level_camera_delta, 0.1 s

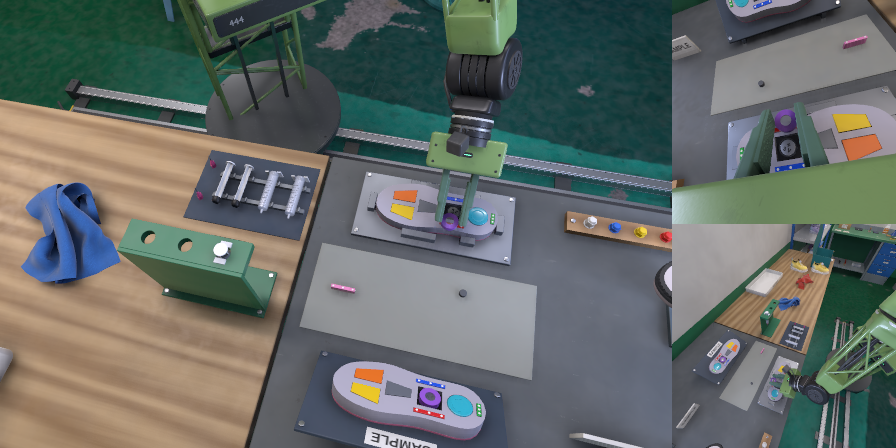R 149 666 316, -19 61 -77, -97 0 24, 27. Base. Camera 723, -5 90 43, 100 5 0

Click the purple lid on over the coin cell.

R509505521500500500492 B500500500
